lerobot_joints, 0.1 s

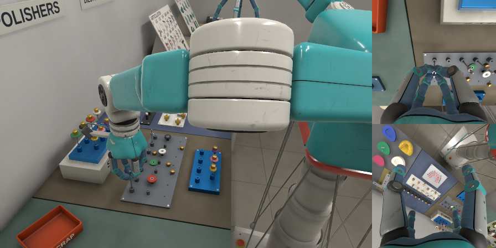R joints 113 73 -75 115 123 -97 -21, 355 -223 1182, 0 0 -100, 0 100 0, 126, tips 0 -73 123, 72 0 123, 0 72 123, -72 0 123. L joints 94 59 -105 88 -75 64 3, 514 296 918, 1 0 -100, 78 -63 1, 3, tips 0 8 123, 8 0 124, 0 -8 123, -9 0 123. Torso joints 454. Camera 293 676 1341, 20 -81 -55, -96 -26 4
{"right_j1.pos": 112.6, "right_j2.pos": 72.6, "right_j3.pos": -75.3, "right_j4.pos": 115.1, "right_j5.pos": 123.3, "right_j6.pos": -97.0, "right_j7.pos": -21.1, "right_grip.pos": 100, "right_thumb_x.pos": 0.0, "right_thumb_y.pos": -72.5, "right_thumb_z.pos": 123.2, "right_index_x.pos": 72.4, "right_index_y.pos": 0.0, "right_index_z.pos": 123.3, "right_middle_x.pos": 0.0, "right_middle_y.pos": 72.4, "right_middle_z.pos": 123.3, "right_ring_x.pos": -72.4, "right_ring_y.pos": 0.0, "right_ring_z.pos": 123.3, "left_j1.pos": 93.7, "left_j2.pos": 58.9, "left_j3.pos": -105.3, "left_j4.pos": 88.4, "left_j5.pos": -75.0, "left_j6.pos": 64.1, "left_j7.pos": 3.3, "left_grip.pos": 3, "left_thumb_x.pos": 0.0, "left_thumb_y.pos": 8.5, "left_thumb_z.pos": 122.9, "left_index_x.pos": 7.7, "left_index_y.pos": 0.0, "left_index_z.pos": 123.5, "left_middle_x.pos": 0.0, "left_middle_y.pos": -8.1, "left_middle_z.pos": 123.0, "left_ring_x.pos": -8.7, "left_ring_y.pos": 0.0, "left_ring_z.pos": 123.1, "t1.pos": 453.9}

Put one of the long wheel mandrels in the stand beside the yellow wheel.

{"right_j1.pos": 112.6, "right_j2.pos": 72.6, "right_j3.pos": -75.3, "right_j4.pos": 115.2, "right_j5.pos": 123.3, "right_j6.pos": -97.0, "right_j7.pos": -21.0, "right_grip.pos": 100, "right_thumb_x.pos": 0.0, "right_thumb_y.pos": -72.5, "right_thumb_z.pos": 123.2, "right_index_x.pos": 72.3, "right_index_y.pos": 0.0, "right_index_z.pos": 123.3, "right_middle_x.pos": 0.0, "right_middle_y.pos": 72.3, "right_middle_z.pos": 123.3, "right_ring_x.pos": -72.3, "right_ring_y.pos": 0.0, "right_ring_z.pos": 123.3, "left_j1.pos": 95.4, "left_j2.pos": 60.2, "left_j3.pos": -104.8, "left_j4.pos": 90.6, "left_j5.pos": -74.5, "left_j6.pos": 65.5, "left_j7.pos": 4.4, "left_grip.pos": 0, "left_thumb_x.pos": 0.0, "left_thumb_y.pos": 2.3, "left_thumb_z.pos": 119.5, "left_index_x.pos": -3.3, "left_index_y.pos": 0.0, "left_index_z.pos": 117.5, "left_middle_x.pos": 0.0, "left_middle_y.pos": 1.9, "left_middle_z.pos": 117.9, "left_ring_x.pos": 1.8, "left_ring_y.pos": 0.0, "left_ring_z.pos": 117.3, "t1.pos": 453.9}
